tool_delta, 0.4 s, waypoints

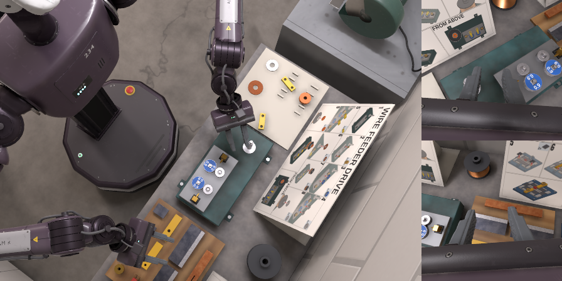R -122 1183 -18, 69 70 -22, -30 0 -95, 47. L 77 1248 278, 23 71 -67, -95 1 -32, 30. Base. Camera 1401, 0 97 23, 100 0 0

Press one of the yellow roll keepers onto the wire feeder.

R500500500500500500500 L415403494468498532500 B500500500
